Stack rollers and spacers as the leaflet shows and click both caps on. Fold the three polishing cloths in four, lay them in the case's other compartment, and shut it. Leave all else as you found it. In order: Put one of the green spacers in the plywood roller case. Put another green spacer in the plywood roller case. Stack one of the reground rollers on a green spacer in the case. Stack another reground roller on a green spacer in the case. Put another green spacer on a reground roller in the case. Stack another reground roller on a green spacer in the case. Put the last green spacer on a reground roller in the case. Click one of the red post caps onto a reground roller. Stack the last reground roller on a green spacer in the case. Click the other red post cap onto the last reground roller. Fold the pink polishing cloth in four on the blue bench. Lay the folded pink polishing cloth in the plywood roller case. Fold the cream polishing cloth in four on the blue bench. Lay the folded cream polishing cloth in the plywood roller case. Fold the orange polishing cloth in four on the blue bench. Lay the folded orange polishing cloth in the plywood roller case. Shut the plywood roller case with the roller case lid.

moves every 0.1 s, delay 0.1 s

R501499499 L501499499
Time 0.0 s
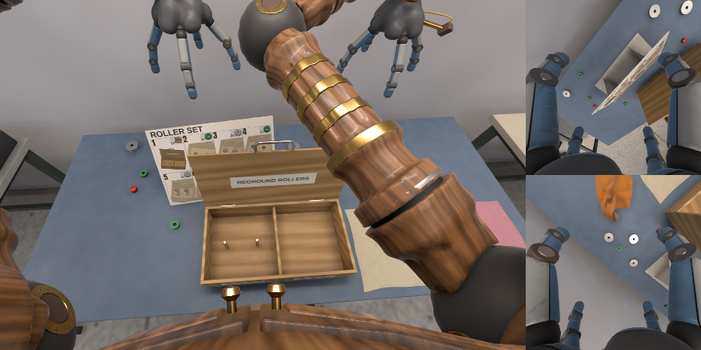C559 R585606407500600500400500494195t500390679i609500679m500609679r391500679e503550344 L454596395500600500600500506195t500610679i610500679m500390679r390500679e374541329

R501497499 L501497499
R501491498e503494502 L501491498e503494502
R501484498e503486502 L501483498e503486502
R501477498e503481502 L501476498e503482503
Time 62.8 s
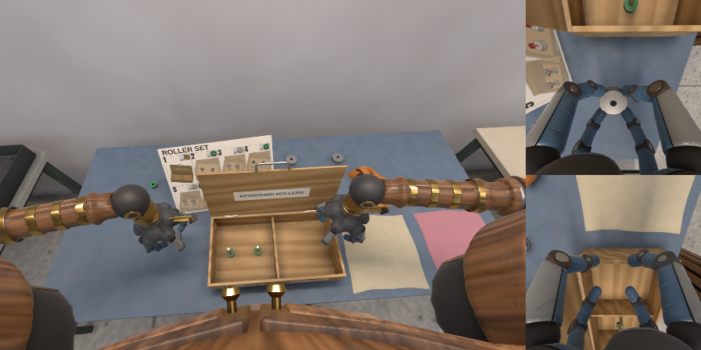C559 R564695313500600500434500425076t500453679i548500679m500548679r452500679e660593285 L422694307500600500575500433047t500534679i533500679m500467678r467501680e332594264

R545499504 L515499497
R545499505e512470471 L515499497
R541500508e509474477 L515499497
R536500512e505479486 L515498497
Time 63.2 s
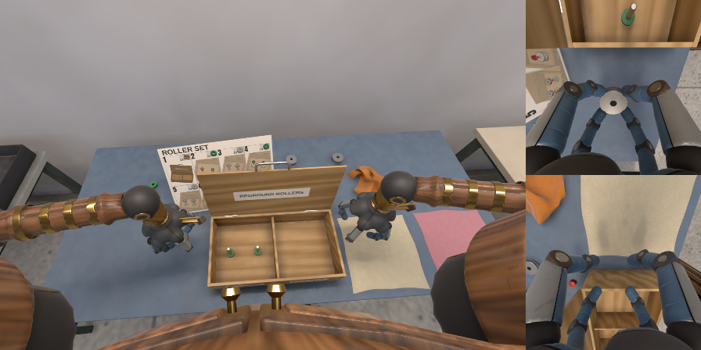C559 R584695315500600500434500425076t500453679i548500679m500548679r452500679e667578271 L428694306500600500575500433047t500534679i533500679m500467678r467501680e335598269

R529500517 L514498498
R522500523 L514499498e508514509
R515501529 L514499498
R508501534 L514499497
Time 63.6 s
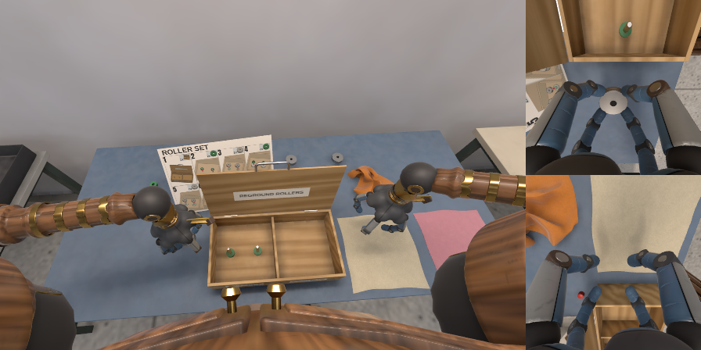C559 R598695323500600500434500425076t500453679i548500679m500548679r452500679e668570268 L435694305500600500575500433047t500534679i533500679m500467678r467501680e338604274

R502501539 L514499497
R498502543 L514499498
R497502544 L514499498
R497501544 L514499497m501515493r521502490
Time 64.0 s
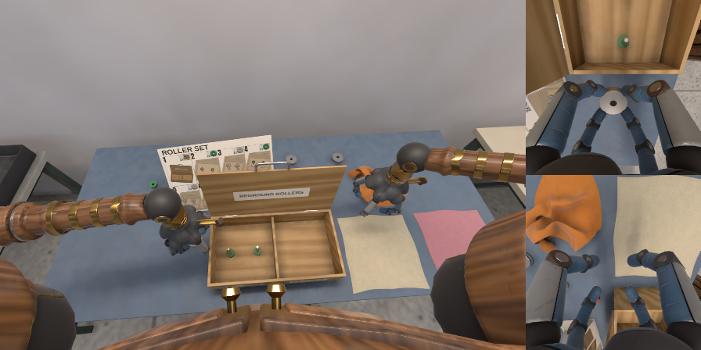C559 R600696340500600500434500425076t500453679i548500679m500548679r452500679e665571280 L441694304500600500575500433047t500534679i533500679m500467678r467501680e342608279

R496501544 L514499496e510513508
R496501544 L515499496
R496501544 L514499497
R497501544 L514499497
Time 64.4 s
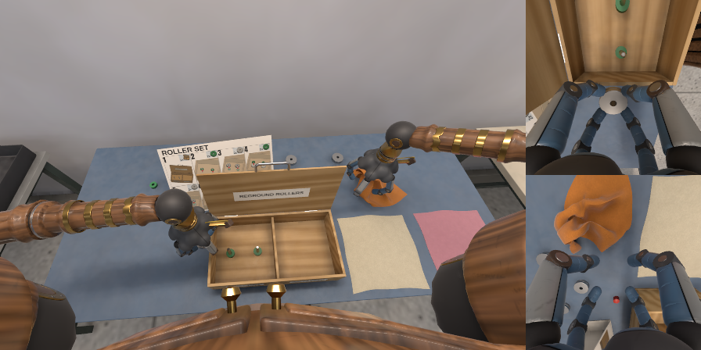C559 R599697360500600499434499425076t500453679i548500679m500548679r452500679e659574294 L448694303500600500575500433047t500534679i534500679m500467678r467501679e347614283

R496501544 L514499496
R496501544e480507531 L513499496e511512508
R497501544e479506531 L514498496
R497501544e477509531 L514498496
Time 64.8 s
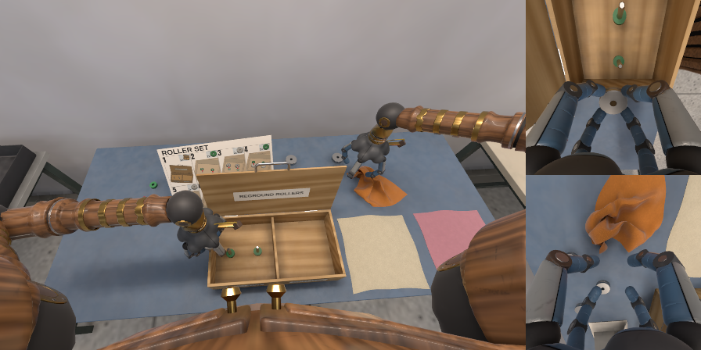C559 R597698380499600499434499425076t500453679i548500679m500548679r452500679e652578306 L454694302500600500575500433047t500534679i534500679m500467678r467501679e352619287

R496503542e477511528 L514499495
R495506540e476514526 L514499495
R494514534e475517524 L514499495
R492523526e474521522 L513499495
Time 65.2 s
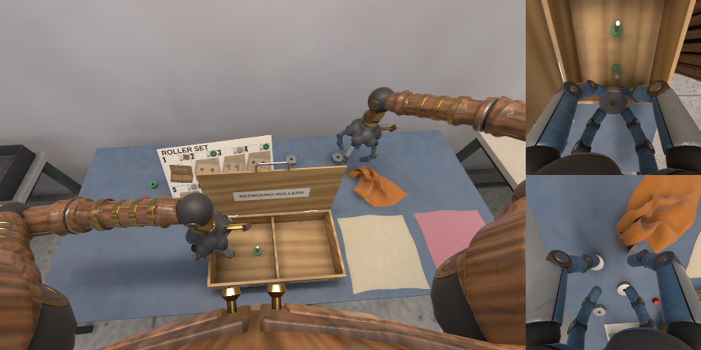C559 R596700400499600499434499425076t500453679i548500679m500548679r452500679e642582319 L461694300500600500575500433047t500534679i534500679m500467678r467501679e358624291

R492527517e477522517 L511499496
R493526511 L509499497
R495520506 L507499497
R495514504 L505498497
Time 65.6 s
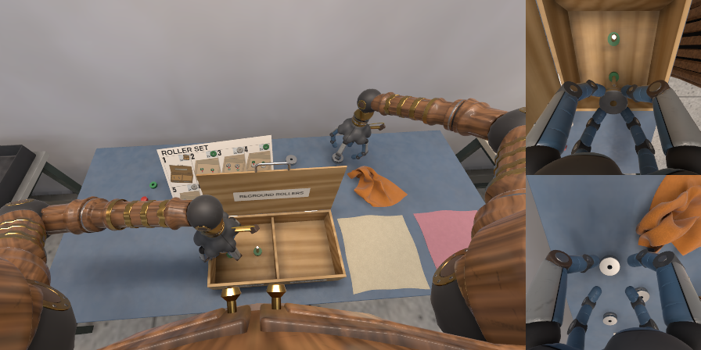C559 R593712409499600499434499425076t500453679i548500679m500548679r452500679e633591326 L466694299500600500575500433047t500534679i534500679m500467678r467501679e363628294

hold
R498501499
L500499499
hold
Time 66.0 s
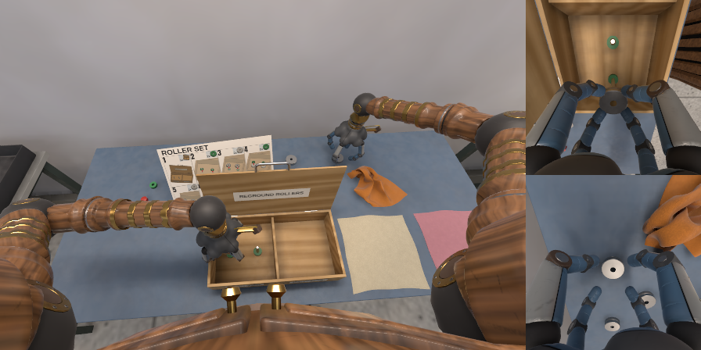C559 R592716410500600500434500425076t500453679i548500679m500548679r452500679e630594327 L468694298500600500575500433047t500534679i534500679m500467678r467501679e364628295

hold
L499499499
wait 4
R499498499 L499499498
R498498499 L498499498
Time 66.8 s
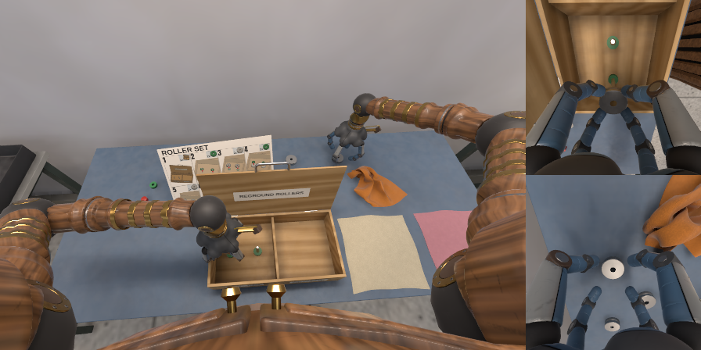C559 R592716410500600500434500425076t500453679i548500679m500548679r452500679e630594327 L468694298500600500575500433047t500534679i534500679m500467678r467501679e364628295

hold
hold
hold
R499502499 L499502499
R499506499 L499506500
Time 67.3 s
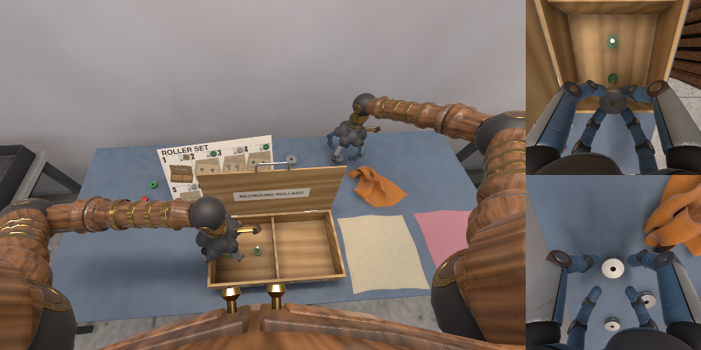C559 R592716410500600500434500425076t500453679i548500679m500548679r452500679e630594327 L467694298500600500575500433047t500534679i534500679m500467678r467501679e364628295

R498510499 L499510500
R498513499 L499512499t500486493m500515494e499503495
R497515499 L499513499
R498514499 L500512499
